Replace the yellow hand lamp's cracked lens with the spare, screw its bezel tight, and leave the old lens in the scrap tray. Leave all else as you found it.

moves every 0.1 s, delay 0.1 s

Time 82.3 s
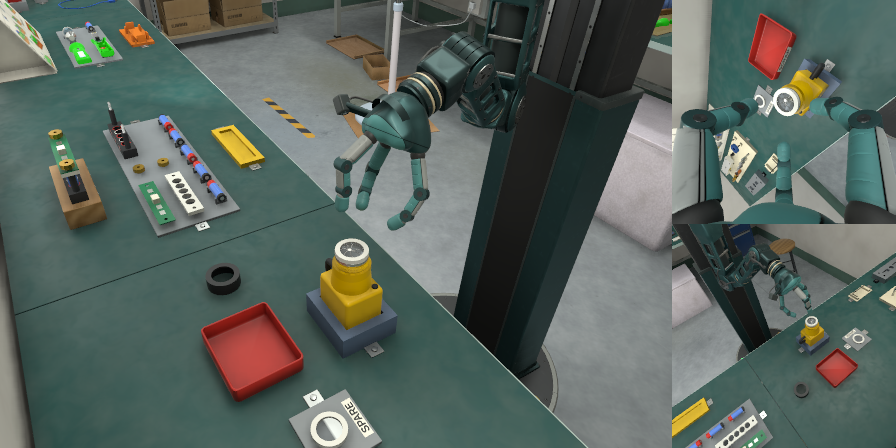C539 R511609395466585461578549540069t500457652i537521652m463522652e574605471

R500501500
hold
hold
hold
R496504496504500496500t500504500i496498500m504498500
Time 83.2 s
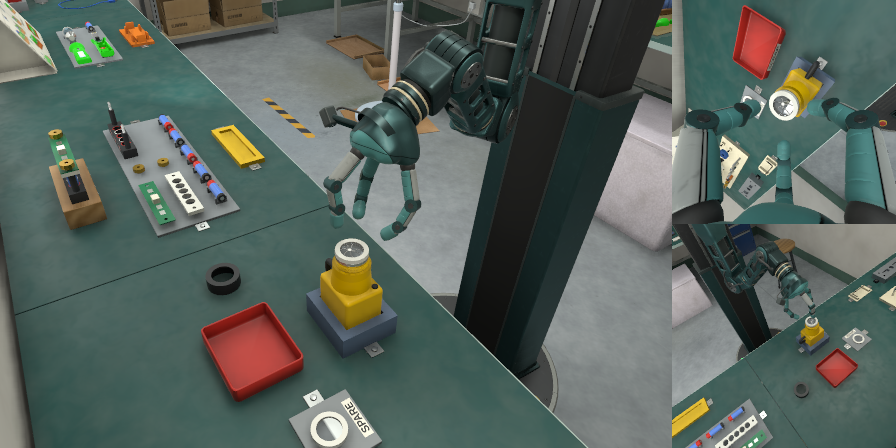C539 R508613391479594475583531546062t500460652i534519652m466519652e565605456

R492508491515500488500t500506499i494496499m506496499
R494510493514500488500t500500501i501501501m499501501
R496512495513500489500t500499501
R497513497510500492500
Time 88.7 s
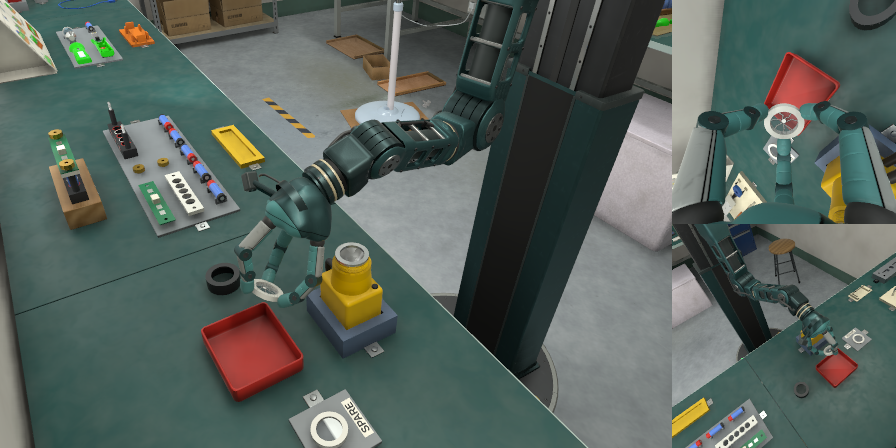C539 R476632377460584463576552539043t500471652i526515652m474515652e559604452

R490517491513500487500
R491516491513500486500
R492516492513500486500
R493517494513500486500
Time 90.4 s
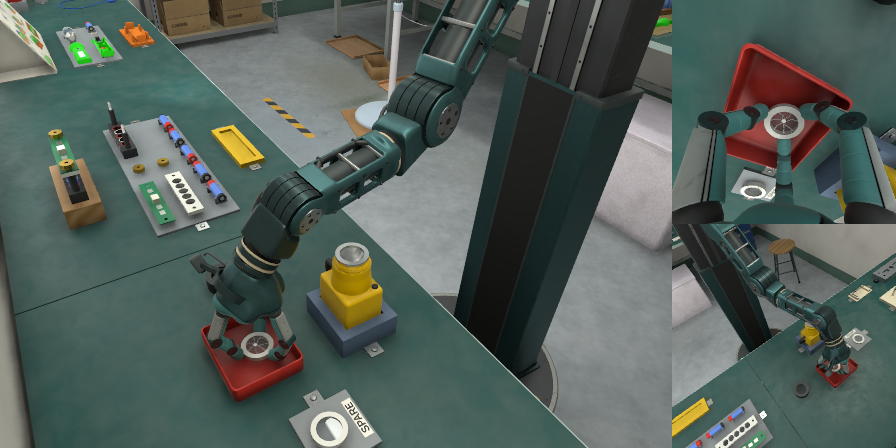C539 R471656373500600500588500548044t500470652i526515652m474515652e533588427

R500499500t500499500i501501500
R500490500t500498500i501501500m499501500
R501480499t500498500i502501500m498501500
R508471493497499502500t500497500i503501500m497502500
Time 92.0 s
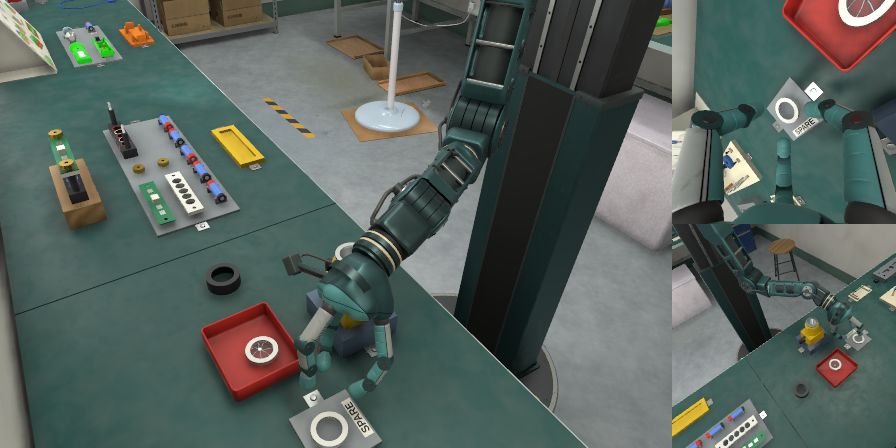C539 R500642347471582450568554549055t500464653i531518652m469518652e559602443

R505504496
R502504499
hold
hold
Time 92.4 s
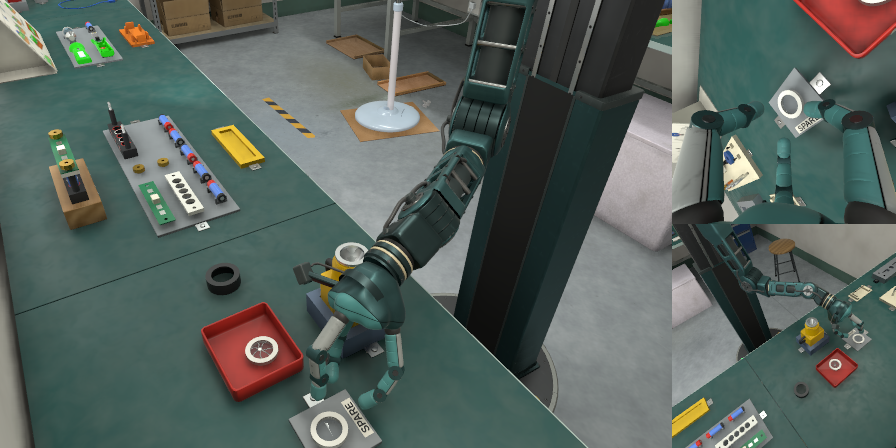C539 R502643346470580448567556548055t500464653i531518652m469518652e560602444

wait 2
R498504497505500497500t500497500i502501500m498501500
R496507493510500495500
R495507489514500493500t500498500i502501500m498501500
R495506489516500491500
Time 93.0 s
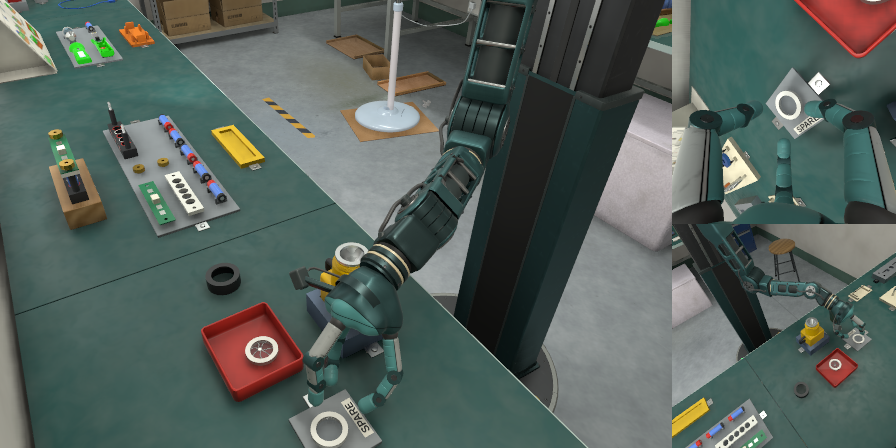C539 R501645345474586456570548553059t500462653i532519652m468519652e556600437

R495505490516499490500
R496506491516499491500
R496507492517499491500
R497507492517499491500
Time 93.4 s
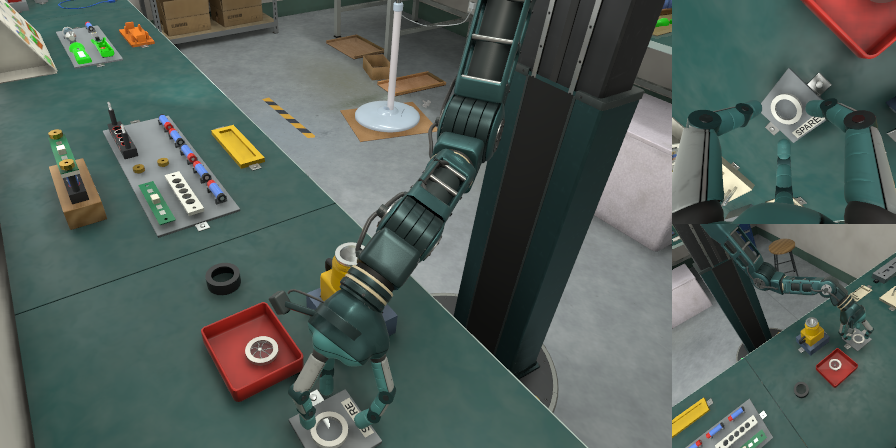C539 R499648341485595474574528561060t500462653i533519652m467519652e551594426

R497508494515500491500
R498510495513500492500
R498511498509500495500
R499511500505500497500
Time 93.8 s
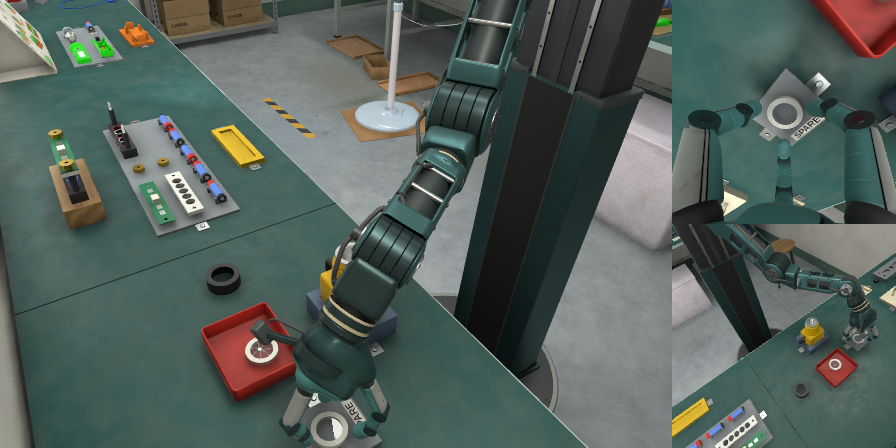C539 R499652339499600497575503566060t500462653i533519652m467519652e542579409

R500510501
R500506500
hold
hold
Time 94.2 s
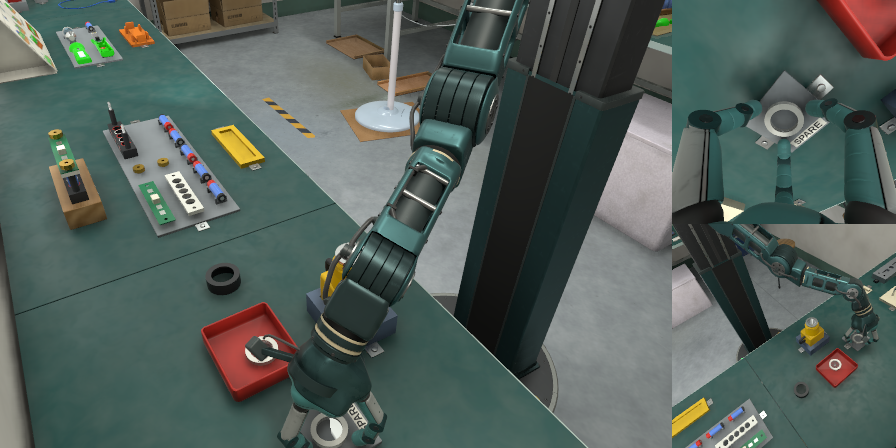C539 R498656339500600500576500565060t500462653i533519652m467519652e540576406

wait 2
Rt500505500i496498500m504498500
R500502500500501500500
Rt500505500i496498500m504498500
Rt500505500i496498500m504498500
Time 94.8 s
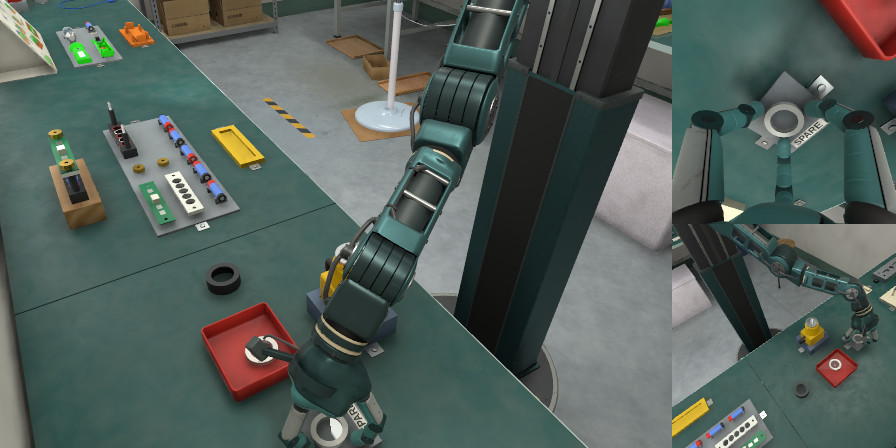C539 R498656339500600500576500565053t500466653i530518652m470517652e540576406

Ri496498500m504498500
Ri496498500m504498500
R500501501t500504499i495497499m505497499
Rt500508497i490494496m510494496
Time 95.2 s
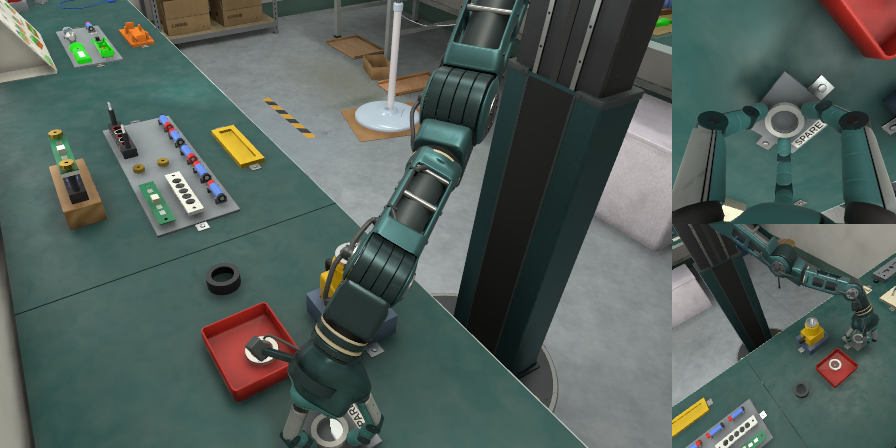C539 R498656339500600500576500565046t500469653i528516652m473516652e540576406

R500500501t500511496i487492495m513492495
R500497500
R500493500
R500490499
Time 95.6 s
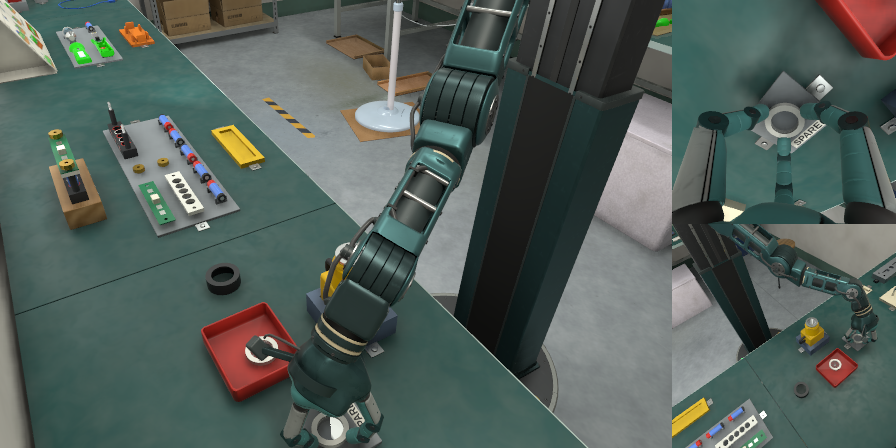C539 R498655339500600500576500565043t500471652i526515652m474515652e540577407

R500488500
R500488500
R500490500
R500493500
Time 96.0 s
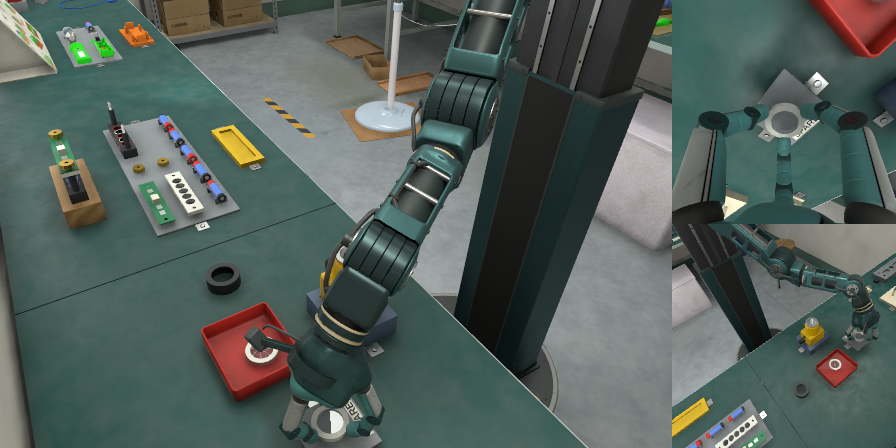C539 R498650339500600500576500565043t500471652i526515652m474515652e541579408

R500496500
hold
hold
hold
R500490501496501503500
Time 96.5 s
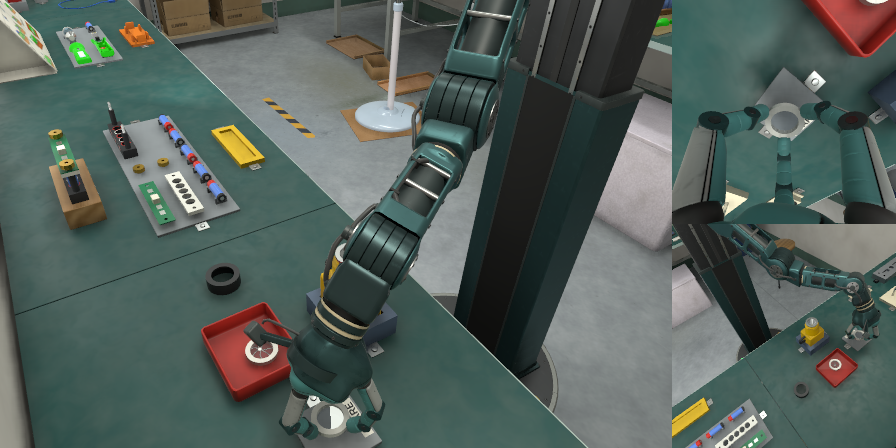C539 R498649339500600500576500565043t500471652i526515652m474515652e541579409

R500479503492502505500
R502473508488502507500
R503472511485502509500
R503474514483502510500
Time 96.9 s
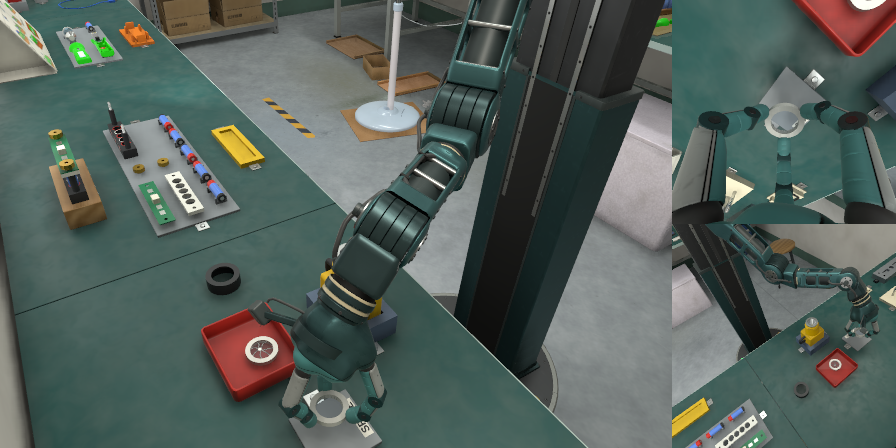C539 R498641341492599487577514562043t500471652i526515652m474515652e548590420

R503476516482502510500
R503478519483502510500
R504479522483503510500
R505476530485503508500
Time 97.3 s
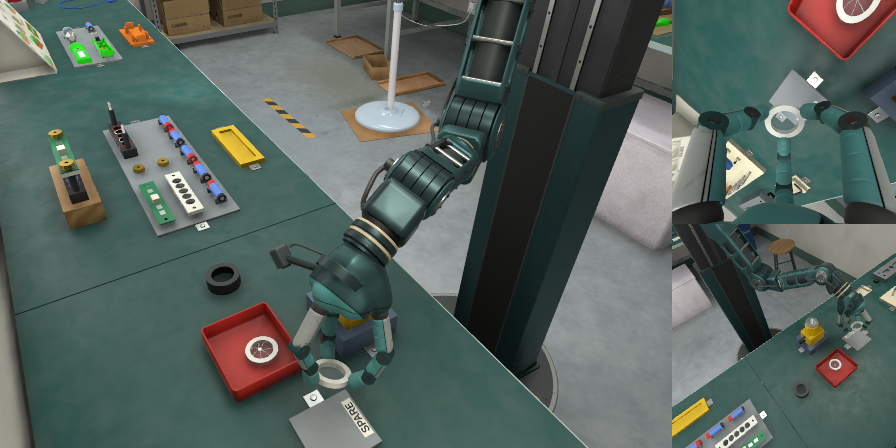C539 R499631346479592467575537555043t500471652i526515652m474515652e554598433

R506474538489504506500
R506476541498504500500
R506480540508504494500
R504485535514504489500
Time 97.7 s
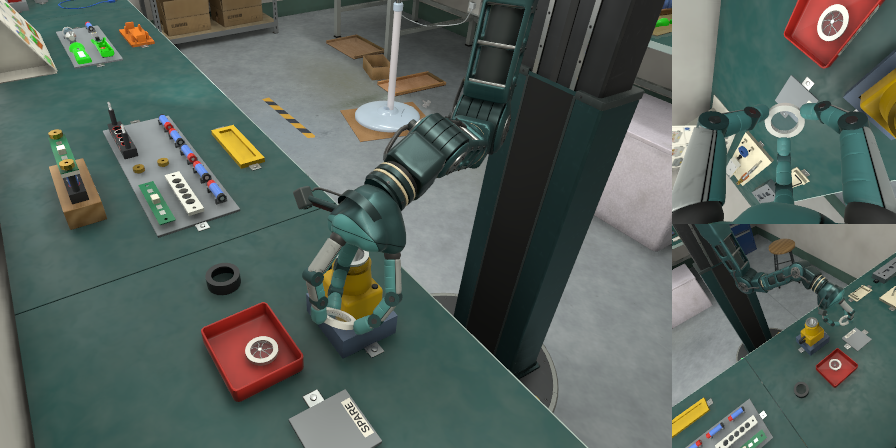C539 R501621360470584455575550544043t500471652i526515652m474515652e561604448

R503490530516503488500
R503493527517502487500
R503495527518502487500
R504496527517502488500
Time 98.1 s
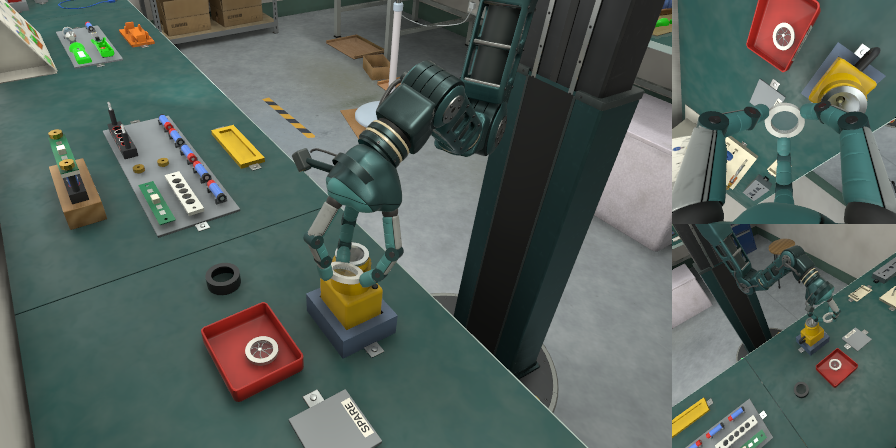C539 R504617374483595474583528548043t500471652i526515652m474515652e558602445

R504499527516502490500
R503504523513501492500
R502507518510501494500
R501508510
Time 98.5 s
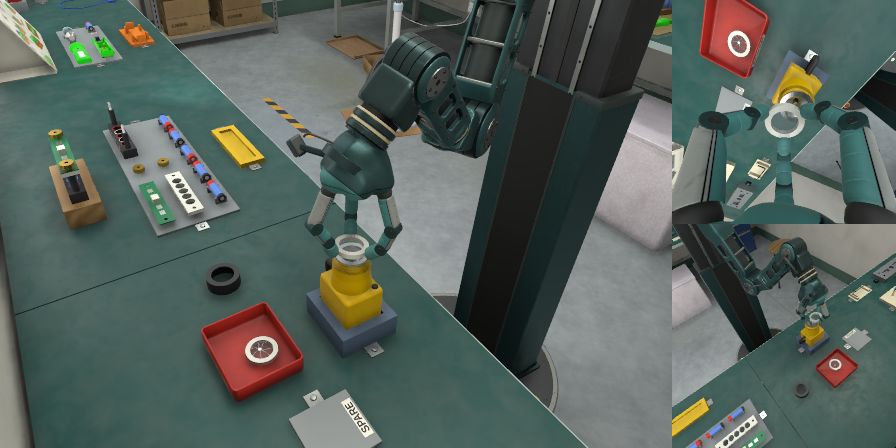C539 R506617386498600497587503550043t500471652i526515652m474515652e552600439

R500506504
hold
R500501500
hold
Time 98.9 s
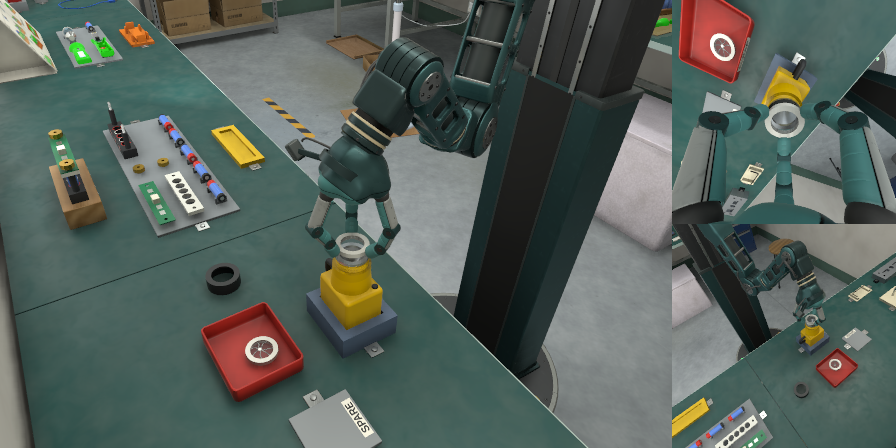C539 R506619388500600500587500550043t500471652i526515652m474515652e553600440

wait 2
R500502500
R499504500
R499505500
R500504500
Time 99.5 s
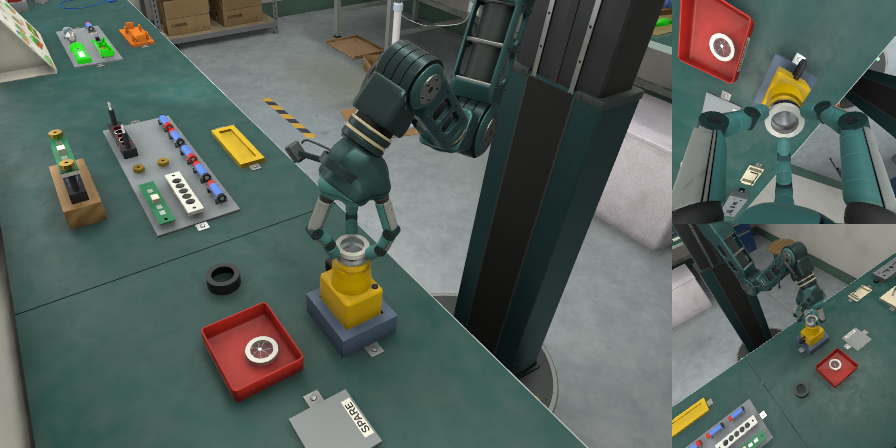C539 R506620388500600500587501550043t500471652i526515652m474515652e553601441

R500504500
R500504500
R500503500
hold
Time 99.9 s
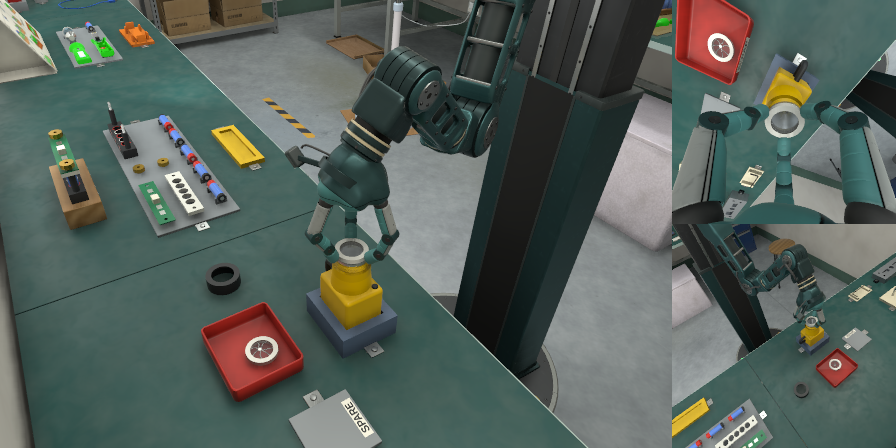C539 R506622388500600500587500550043t500471652i526515652m474515652e554601441

R500501500
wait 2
R500500500501501499500t500504499i493496498m507497498
Rt500501500i499500500m501500500
R500500500500501500500t500499500i501500500m499500500
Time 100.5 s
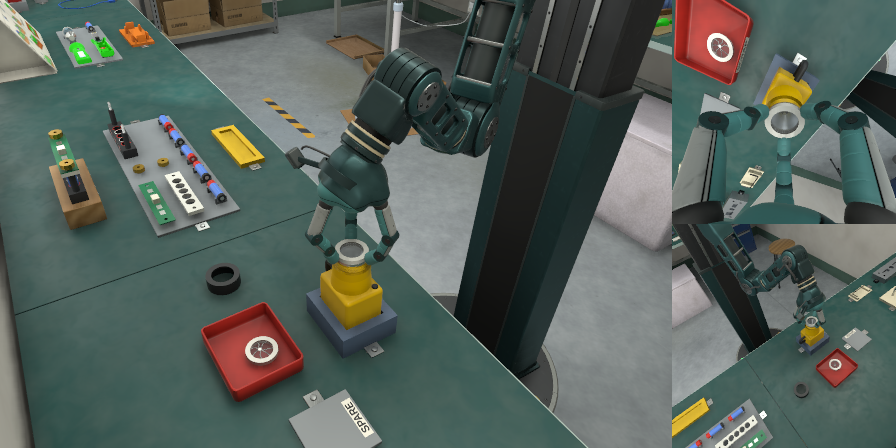C539 R506622388500600500587499549044t500471652i527515652m474515652e553601441

R500498500t500498500i501501500m499501500
R499491501t500498500i502501500m498501500
R496482502t500497500i502501500m498501500
R484477508499502503500t500494500i505503500m495503500
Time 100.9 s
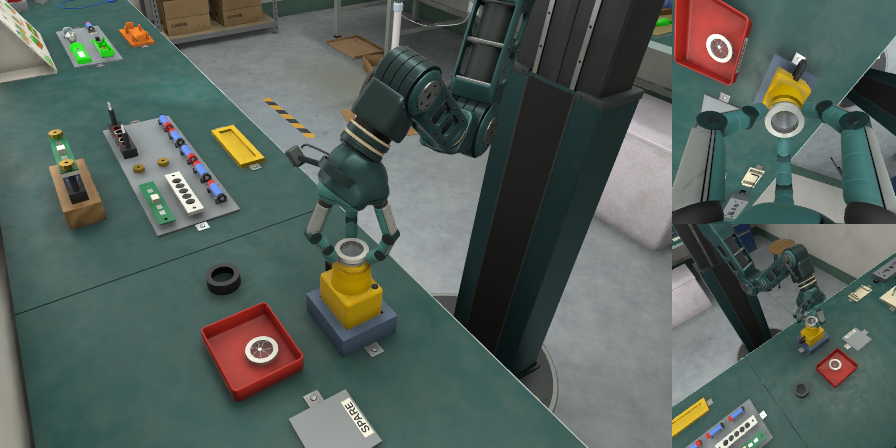C539 R505619388500600500588500548048t500468652i529517652m472516652e552600440

R471478515497505505500t500494500i504502500
R460487521495507509500
R455496525494509511500
R455505526493510513500
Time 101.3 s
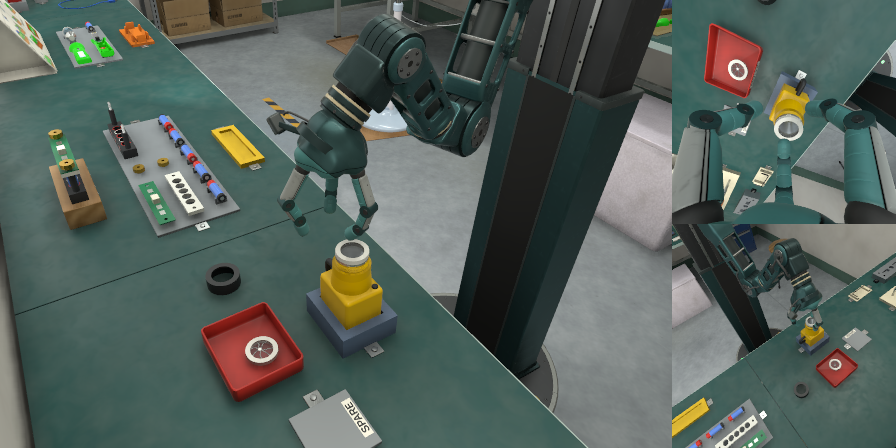C539 R493612395491599495590510542059t500462652i533519652m467519652e548600442

R457510524492510514500
R460516522491510514500
R462521520490511514500
R464528519490511513500
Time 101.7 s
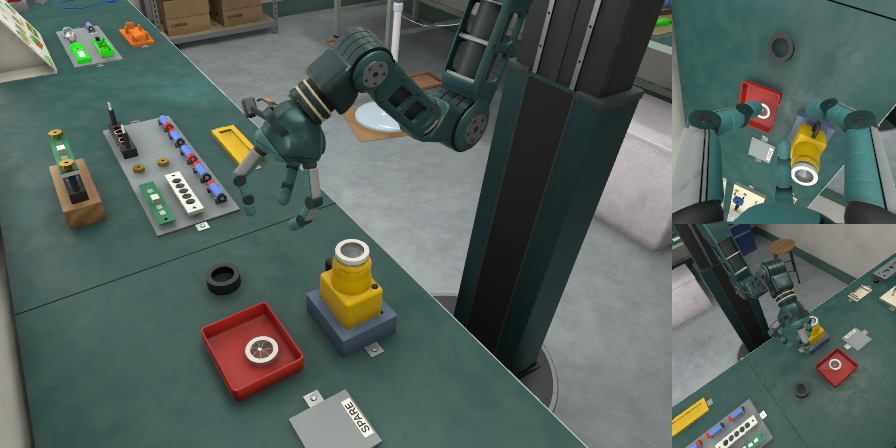C539 R476616403474596488592529528060t500462652i533519652m467519652e551602449

R467534518490510513500
R474539515490508512500
R481542511491507510500
R490536506493505507500
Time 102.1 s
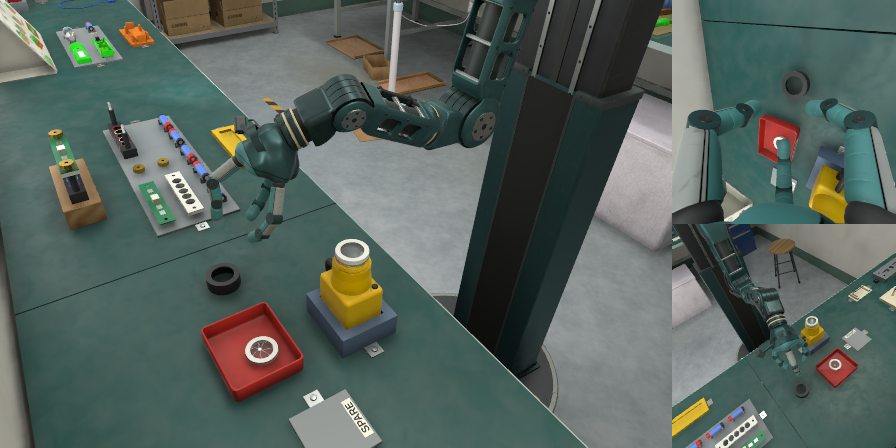C539 R462628411456587480588547510060t500462652i533519652m467519652e558604456

R496528502496503505500
R499517500
R500509499499501501500
R500503500
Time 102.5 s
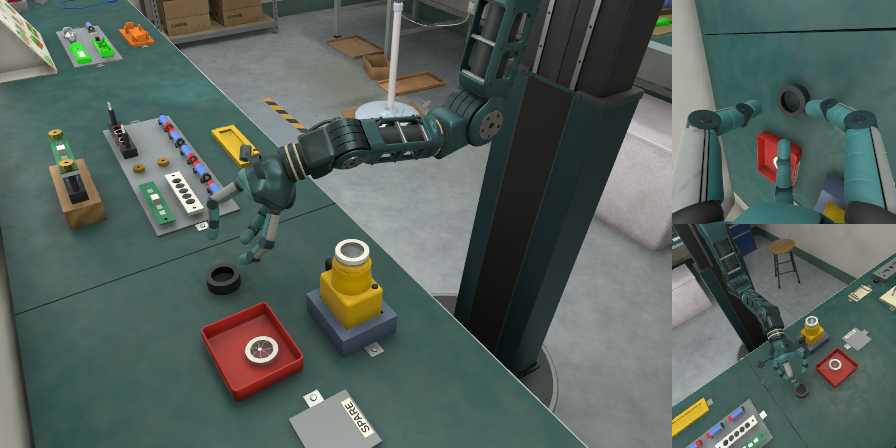C539 R459640412448582477584553502060t500462652i533519652m467519652e561605459

R500502500
R500501500
hold
hold
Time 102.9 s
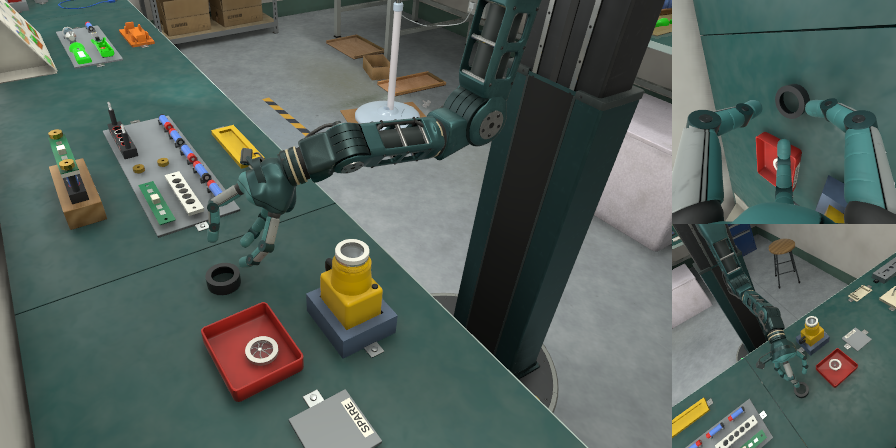C539 R459641412448582476584554501060t500462652i533519652m467519652e561605459

R496504499502499496500t500495500i504502500m496502500
R492507497505499491500
R489508496507499486500
R489508495508498484500i502501500
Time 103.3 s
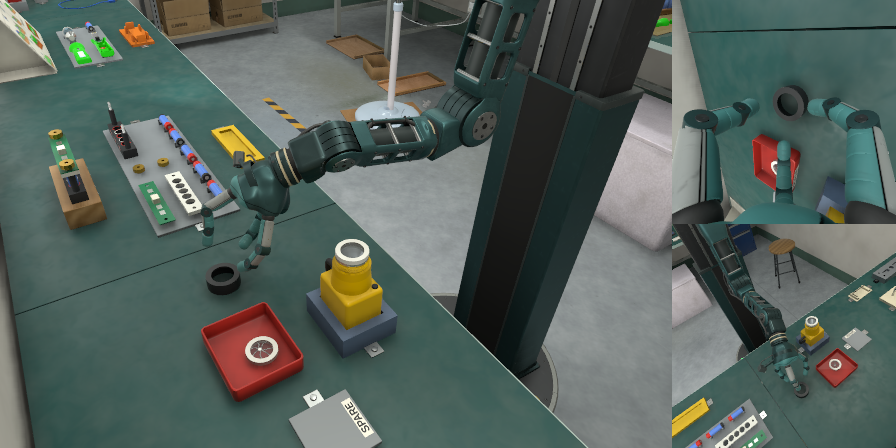C539 R457644411458589481590544505067t500457652i536521652m464521652e554604455

R490507495509498483500
R491506496509498483500
R492507496508498483500
R492509497508498484500
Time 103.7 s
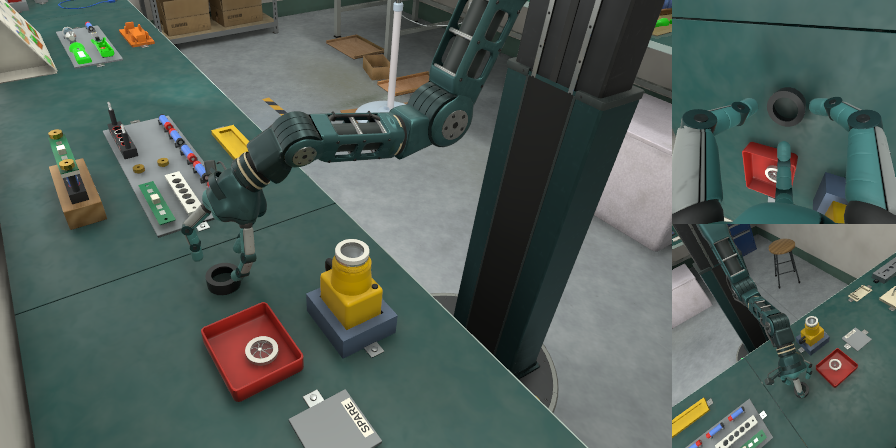C539 R453647410481598491597520512069t500457652i537521652m463521652e540598448

R494511498508498485500
R496512498506498487500
R498514499504499492500
R499514500502500496500
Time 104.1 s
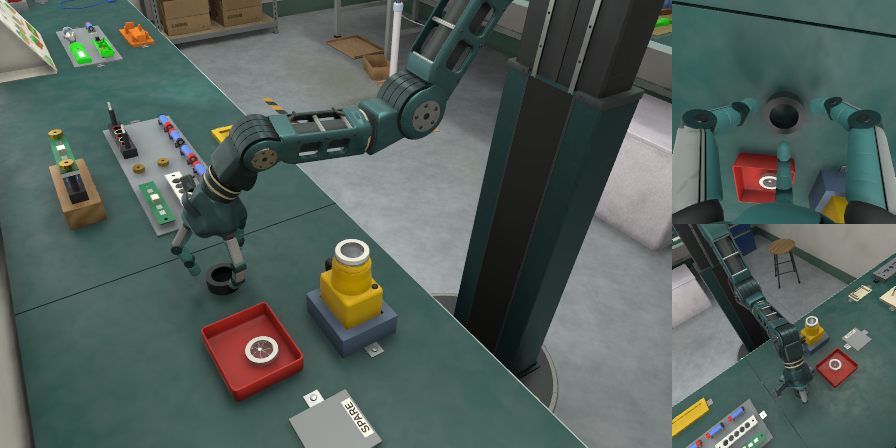C539 R452652409498600499599502515069t500457652i537521652m463521652e530593443

R500511500
R500506500
hold
hold
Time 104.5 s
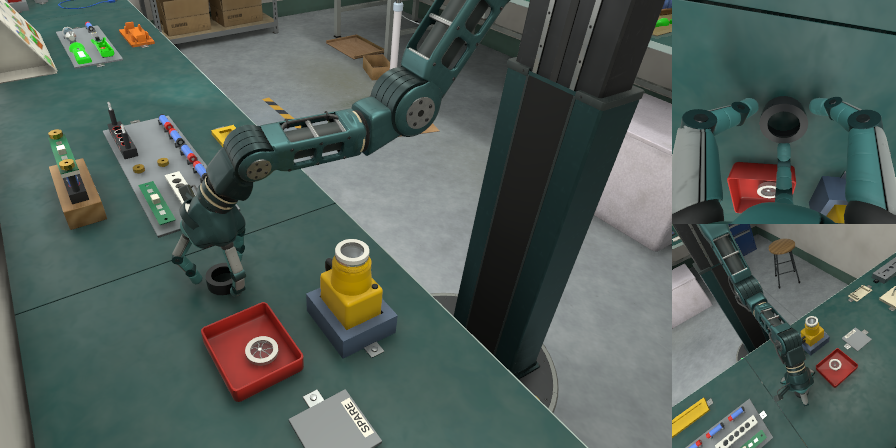C539 R452656409500600500599500515069t500457652i537521652m463521652e528591442

hold
R500501499t500502500i498499500m502499500
R500501499500501500500t500508500i493496500m504498500
Rt500510500i496498500
Rt500505500i496498500m504498500
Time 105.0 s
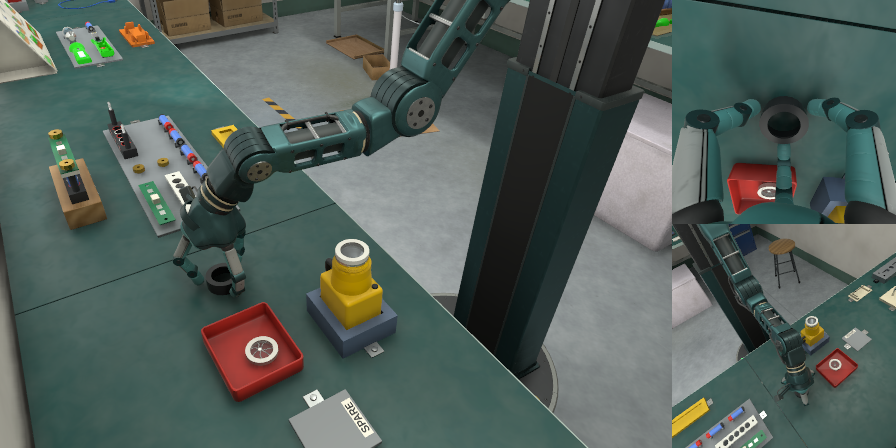C539 R452656409500600500599500514059t500464652i532519652m466520652e528591442

Rt500503500i496498500m504498500
Rt500500501m504498500
Rt500503499i497498499m503498499
R500499500t500510496i489494496m511493496
R501494500499500501500t500517494i481489493m519489493
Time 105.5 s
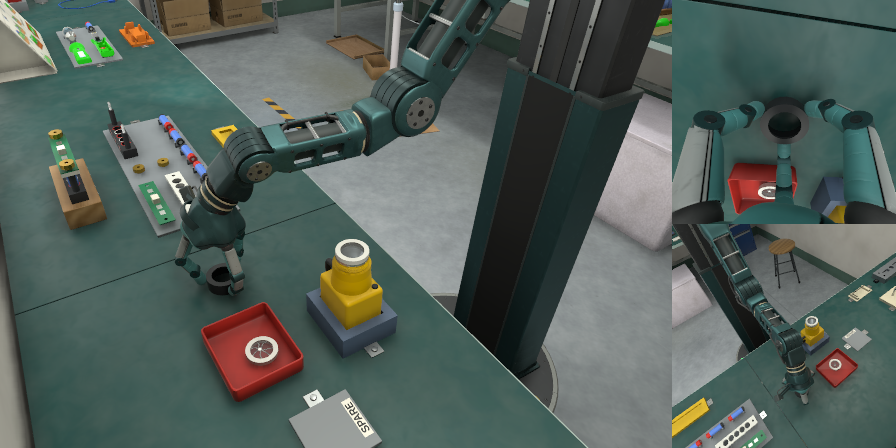C539 R452656409500600500599500514054t500466652i531518652m469518652e528591442

R501489500498500503500t500518494i478487491m521488492
R503487502496500508500
R505489503495500512500
R508491504493500515500
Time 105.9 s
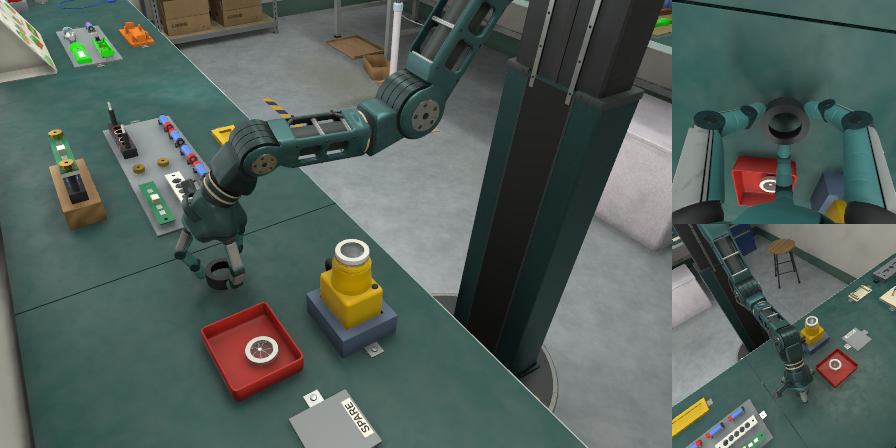C539 R452652409492600496599508514051t500468652i530517652m470517652e534596445

R509493504492500517500
R510495505492500517500
R510495504492501517500
R509495504492501517500
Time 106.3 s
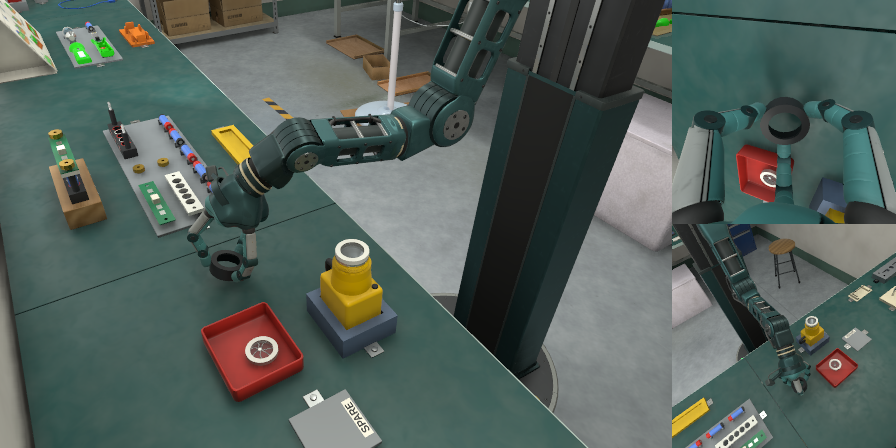C539 R455648411469594486594532511051t500468652i530517652m470517652e550602453

R509495505492500516500
R508495504494500514500
R507495503495500510500
R505497501
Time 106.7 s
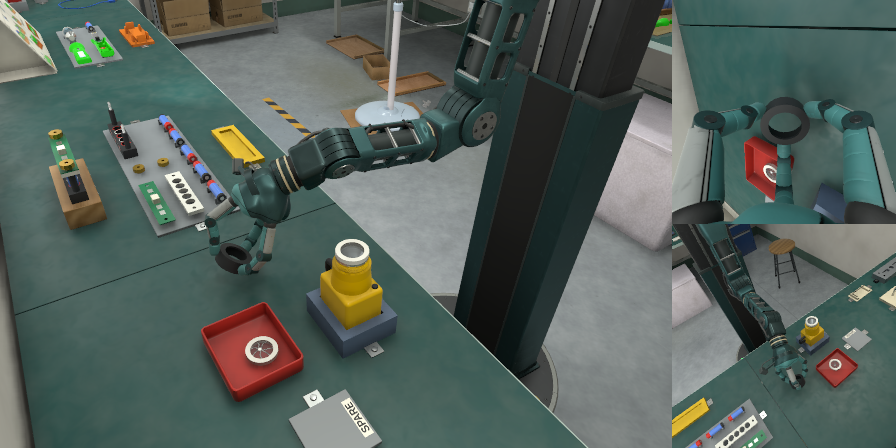C539 R458646412450584478585552507051t500468652i530517652m470517652e561605459

R502499501499500502500
hold
hold
hold
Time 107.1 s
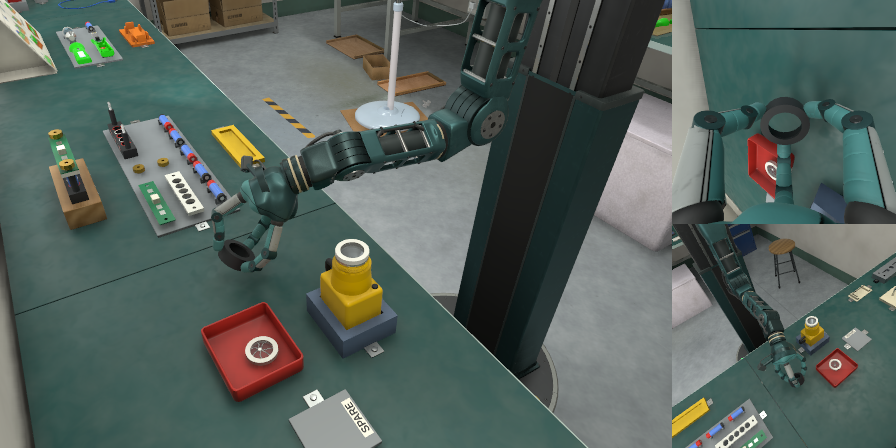C539 R459645413447582476583555506051t500468652i530517652m470517652e562605459

R500496500e499496500
R500489500e499489500
R500481500e499482500
R500476500e499479500
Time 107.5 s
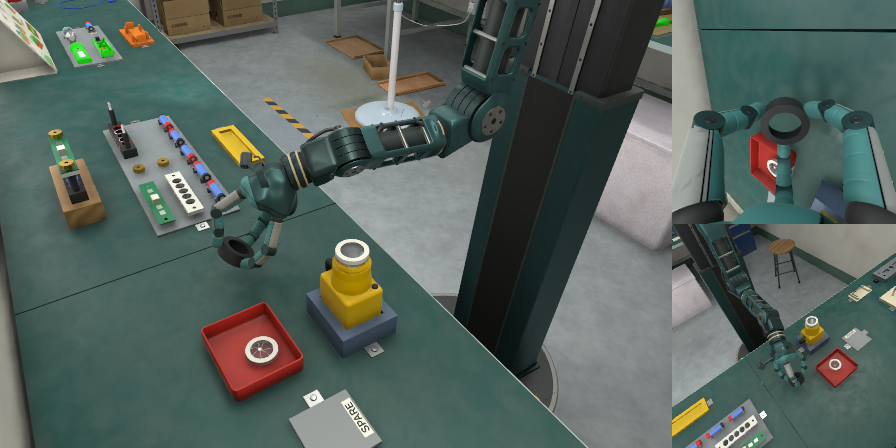C539 R459642412448582476583555506051t500468652i530517652m470517652e562603459

R500474500e500478500
R500475500e500478500
R500477500e500478500
R500478500e500478500
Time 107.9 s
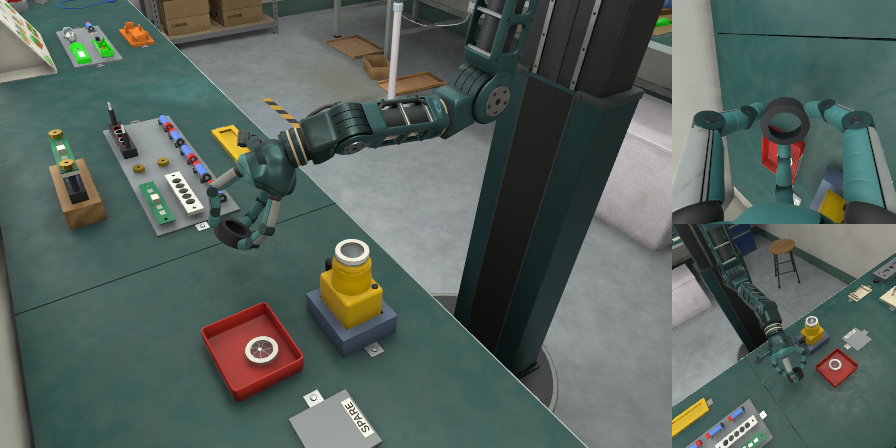C539 R459631412448582476583555506051t500468652i530517652m470517652e562592459

R500478500e500478500
R500478500e500478500
R500479500e500478500
R500481500e500478500
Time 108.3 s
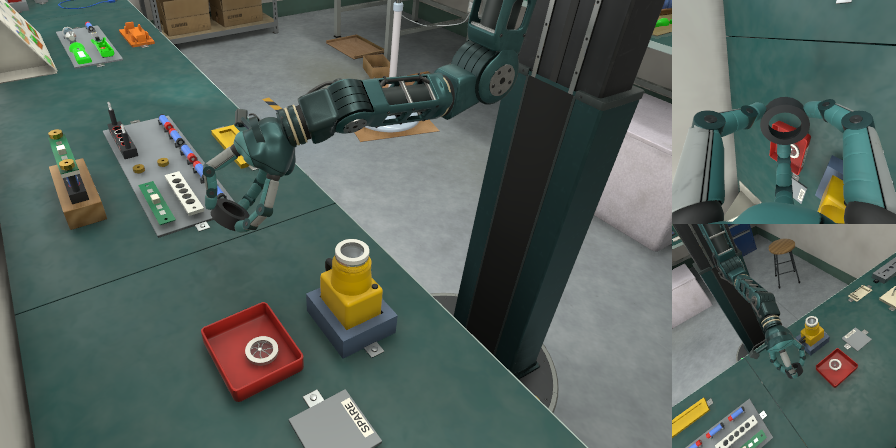C539 R459622412448582476583555506051t500468652i530517652m470517652e562583459

R500486500i479487491e499479500
Ri479487491
Ri479487491
Ri479487491
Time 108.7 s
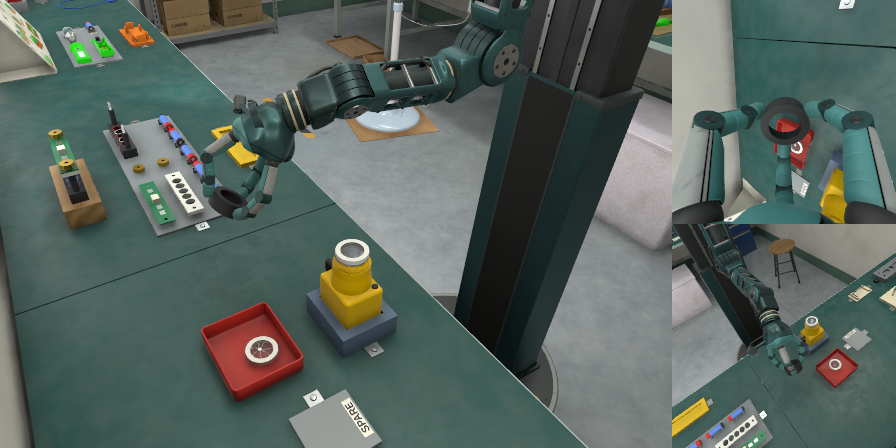C539 R459618412448582476583555506051t500468652i530517652m470517652e562577459

Ri479486491
Ri480486491
Ri480486491 B499500500
Ri480486491 B491500500
Ri480486491 B476500500
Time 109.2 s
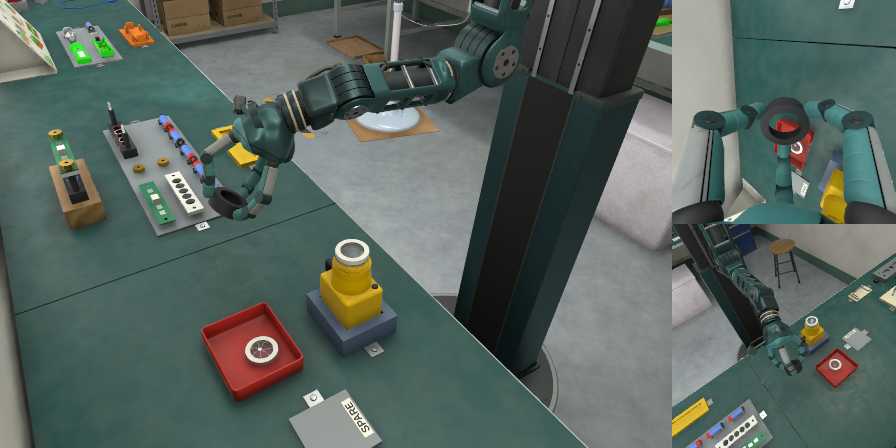C539 R459618412448582476583555506051t500468652i530517652m470517652e562577459

Ri480486491 B459500500
Ri480486491 B450500500
Ri480486491 B449500500
Ri480486491 B457500501
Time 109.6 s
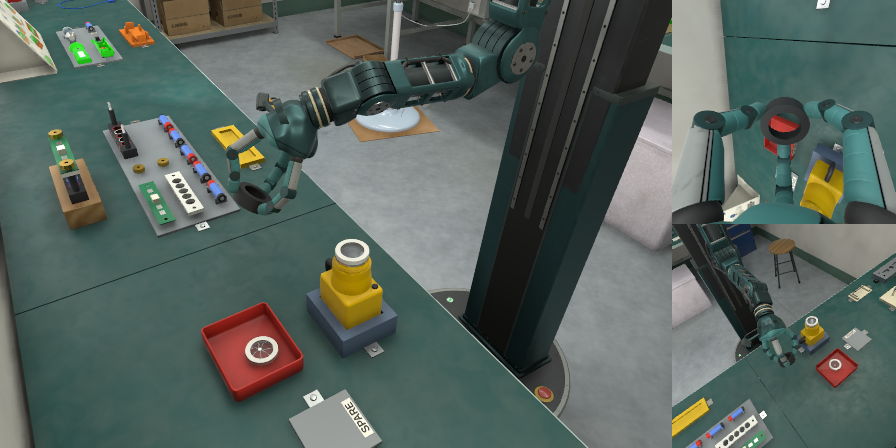C539 R471619419448582476583555506051t500468652i530517652m470517652e574577466

Ri480486491 B471500501
Ri480486491
Ri480486491
Ri480486491
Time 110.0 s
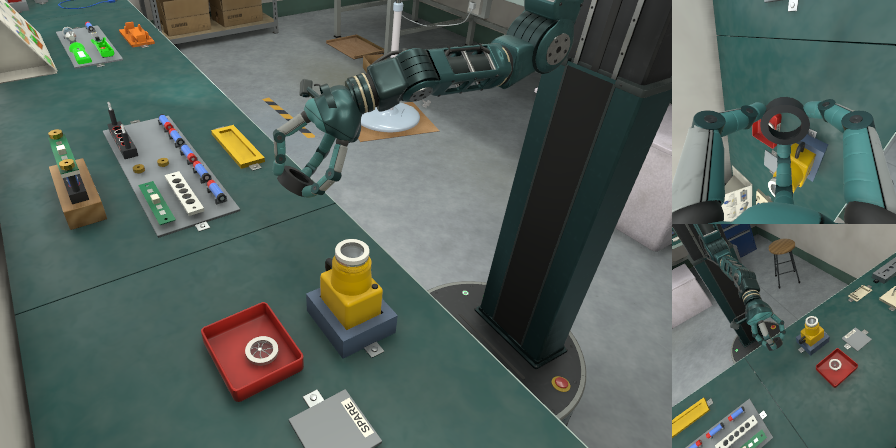C539 R484617426447581476583556506051t500468652i530517652m470517652e585577472

Ri480486491
Ri480486491
Ri480486491
Ri480486491
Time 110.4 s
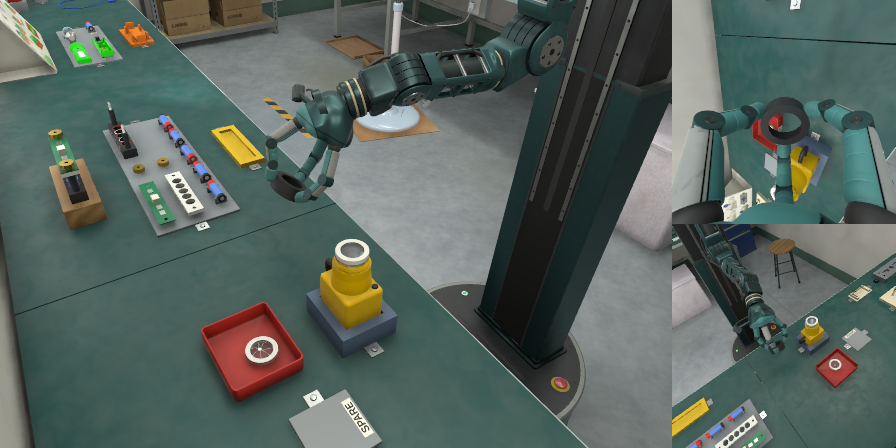C539 R482618425448582476583555506051t500468652i530517652m470517652e585577472

Ri480486491
Ri480486491
Ri480486491
Ri480486491
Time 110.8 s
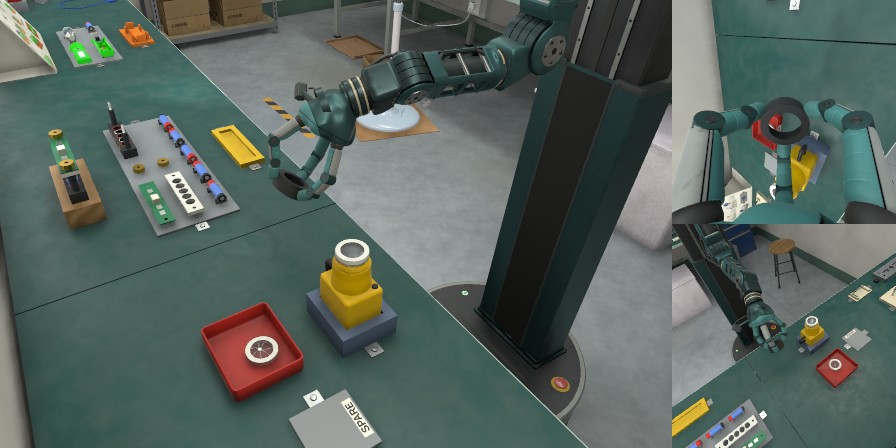C539 R482618425448582476583555506051t500468652i530517652m470517652e585577472

R505495495500498500500i480486491
R510489486500496500500i480486491
R516487473501492499500i480486491
R522489463502489499500i480486491
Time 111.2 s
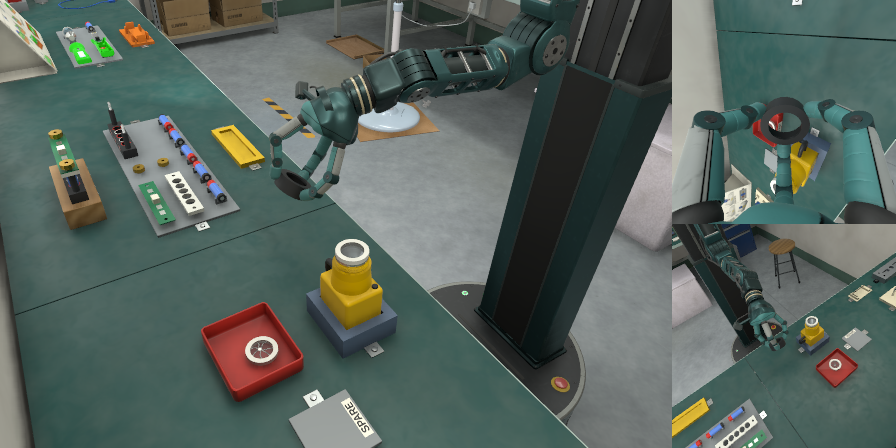C539 R485615422449582474583555509051t500468652i530517652m470517652e586577472

R525492458503486499500i480486491
R526494458504485498500i480486491
R521495465506487494500i480486491
R515497473510491490500i480486491m519488492
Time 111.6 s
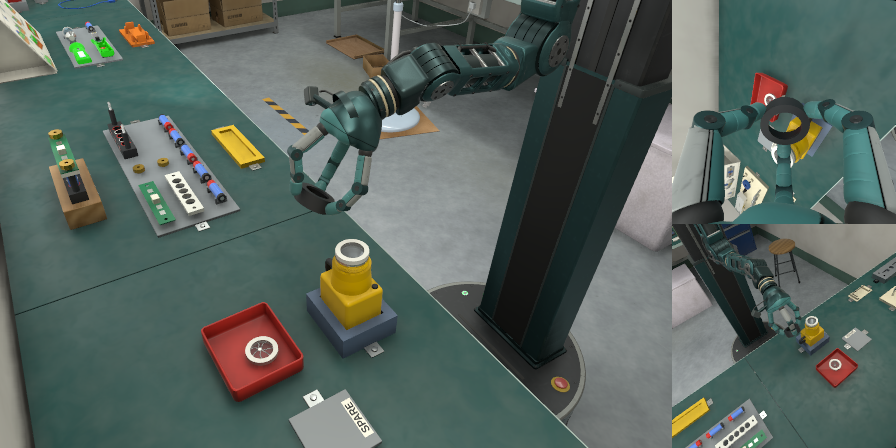C539 R494613406455584469581553525051t500468652i530517652m470517652e585577470

R509499479512493488500i480485491m519488492
R508500482513494487500i480485491m519488492
R508501483512495486500i480485491m519488492
R508500483512495485500i480485491m519488492
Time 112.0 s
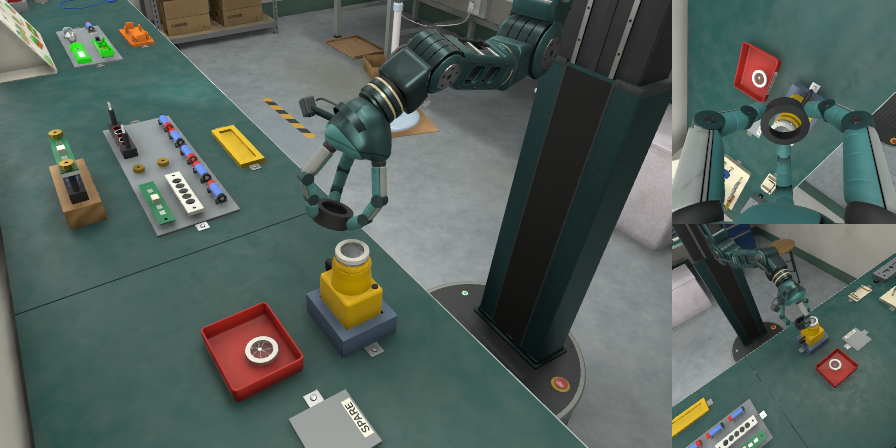C539 R500612397472594479584535542051t500468652i530517652m470517652e578575462

R508501484511496486500i480485491m519488492
R508503484510496487500i480485491m519488492
R507506487508497489500i480485491m519488492
R505507490506497492500i480485491m519488492
